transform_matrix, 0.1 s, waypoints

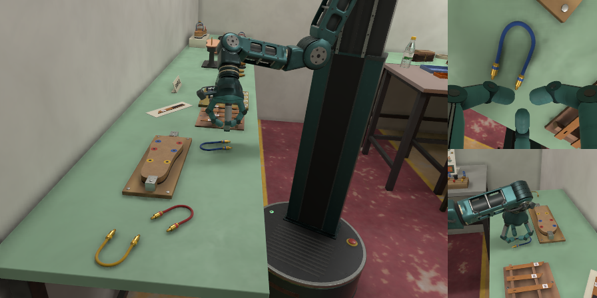R 368 -246 49, 0 0 -100, -85 -53 0, 21, tips 0 -19 137, 16 9 136, -16 9 136. Base. Camera 1186 183 458, -78 -41 -46, -49 87 6
matrix: 0.531 -0.847 0.001 0.368 -0.847 -0.531 0.002 -0.246 -0.001 -0.002 -1.000 0.049; gripper: 0.021; thumb: 0.000 -0.019 0.137; index: 0.016 0.009 0.136; middle: -0.016 0.009 0.136
base: 0.000 0.000 0.000

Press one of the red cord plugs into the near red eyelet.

matrix: 0.531 -0.848 0.013 0.366 -0.848 -0.531 -0.006 -0.248 0.012 -0.007 -1.000 0.060; gripper: 0.022; thumb: 0.000 -0.020 0.137; index: 0.017 0.009 0.136; middle: -0.016 0.010 0.136
